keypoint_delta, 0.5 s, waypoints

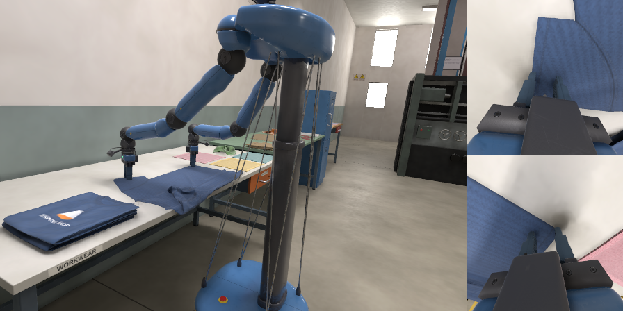R -235 448 1810, 0 100 -1, -30 1 95, 36. L -517 448 1441, 0 100 0, 52 0 -85, 36. Base. Camera 1266, 1 20 98, 100 -7 0

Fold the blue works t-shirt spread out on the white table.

R501507496497499511503499491 L502506497495501510505501492 B500500500
